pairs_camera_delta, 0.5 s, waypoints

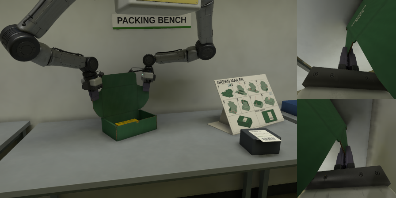R -16 -58 1274, -11 97 20, -21 -22 95, 2. L -275 -7 1089, 10 93 34, 87 8 -49, 2. Base. Camera 1245, -3 -97 -24

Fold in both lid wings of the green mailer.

R: position x=-7 y=+11 z=-42 rotation rx=+2.0 ry=+46.6 rz=+11.4 grip=-2 | L: position x=+44 y=+1 z=-5 rotation rx=-0.4 ry=-46.7 rz=-10.7 grip=-2 | base forward=+0 left=+0 turn_left=+0.0
